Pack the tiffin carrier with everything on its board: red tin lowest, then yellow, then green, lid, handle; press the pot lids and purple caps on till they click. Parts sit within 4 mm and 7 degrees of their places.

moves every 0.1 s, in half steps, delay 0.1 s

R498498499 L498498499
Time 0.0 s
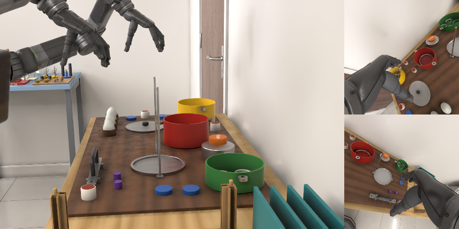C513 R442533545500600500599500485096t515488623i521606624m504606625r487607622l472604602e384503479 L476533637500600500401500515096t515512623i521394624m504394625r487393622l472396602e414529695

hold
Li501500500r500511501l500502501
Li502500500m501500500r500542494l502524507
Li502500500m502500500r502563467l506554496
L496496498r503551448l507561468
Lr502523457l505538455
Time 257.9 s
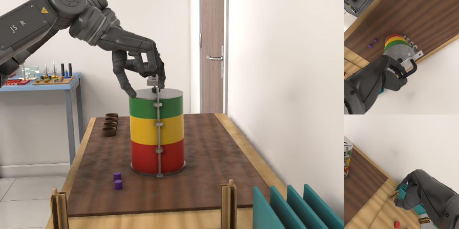C513 R487537468525597507593474525028t515517624i515577626m507544574r490540566l478539559e403528406 L488533551596526512526404500000t518454621i524447624m505458619r490457556l478458551e419496611

Li497511496
Lt500484493i497512496m499502500
Lt500484492i496513495m499503499
Lt501483492i497514495m499504499
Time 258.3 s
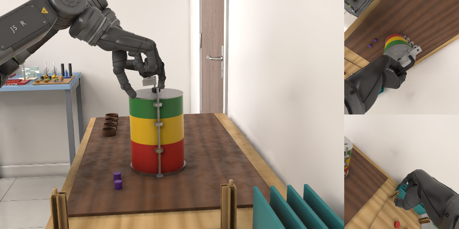C513 R487537468525597507593474525028t515517624i515577626m507544574r490540566l478539559e403528406 L488533550596526512526404500000t517453621i523446625m505459620r490457556l478458551e419496611

hold
hold
L499498502t500486494i497513495m500502500
L501498503500498500500t499493498i498510497m500499502
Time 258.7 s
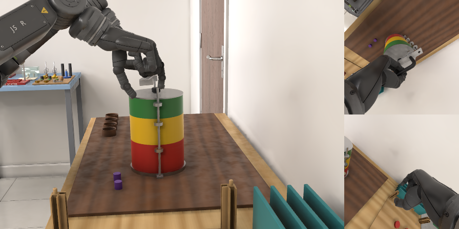C513 R487537468525597507593474525028t515517624i515577626m507544574r490540566l478539559e403528406 L488533550596526512526404500000t517453621i524447625m505460620r490457556l478458551e419496611

L504498502t499496499i498508497m500497502
L504498500500496500500t499493498i498509497m500498502
L506498501500496500500t499494498i498508497m500498501
L508496502500494500500t499492497i498509497m500499501
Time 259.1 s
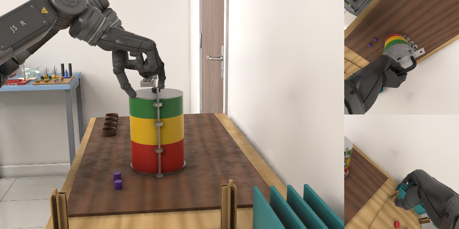C513 R487537468525597507593474525028t515517624i515577626m507544574r490540566l478539559e403528406 L489533550595526514527404500000t517454622i524447626m505459622r490457556l478458551e420496610

L510496503500494500500
L509498500500494500500t500491496i497510496m500501500
L509498500500494500500t500490496
L509498500500494500500i497510496
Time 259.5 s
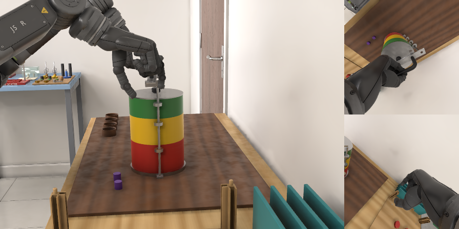C513 R487537468525597507593474525028t515517624i515577626m507544574r490540566l478539559e403528406 L492533550595526519527404501000t517454622i524447626m505460622r490457556l478458551e421497607

L508498502498494499500t500489495
L506498501i497511496m500501499
L504498502500498500500t500487494m500502499
L501498503500498500500t500487494i497512495
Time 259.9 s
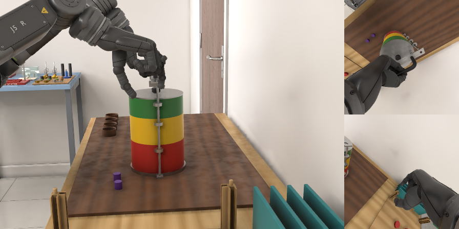C513 R487537468525597507593474525028t515517624i515577626m507544574r490540566l478539559e403528406 L494533550594526521526404503000t517454622i524447626m505460621r490457556l478458551e422497605

L499498502i497513495
Lt499486494
hold
Lt499485493m499502498
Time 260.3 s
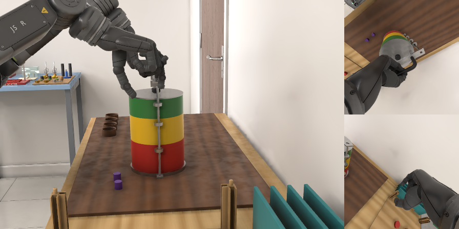C513 R487537468525597507593474525028t515517624i515577626m507544574r490540566l478539559e403528406 L494533550594526522526404503000t518454622i525447626m506460622r490457556l478458551e422497605

Lt499484492i496514494m499503498
hold
L496498503500498500500t500483492i495514494
L496500503499498502500
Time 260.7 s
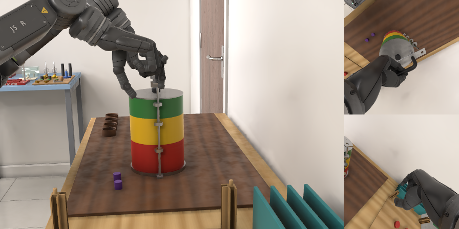C513 R487537468525597507593474525028t515517624i515577626m507544574r490540566l478539559e403528406 L494533550594526522526404503000t518453622i527449626m506460621r490457556l478458551e422497605

L497504501498498504500t500482491m499503498
L499504502498496504500
L498504504498496504500i494514494m499504498
L496504503500496504500t501481491
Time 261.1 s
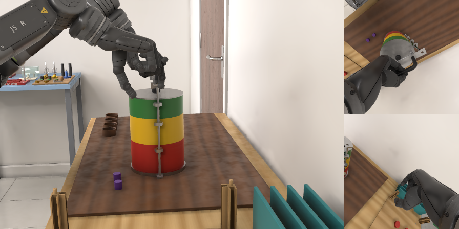C513 R487537468525597507593474525028t515517624i515577626m507544574r490540566l478539559e403528406 L494534550593529524528404505000t517453622i526448626m505460621r490457556l478458551e423498604

L496502503t501481490i495515493
L496500503499498502500t501480490i496517492
hold
Li494514494
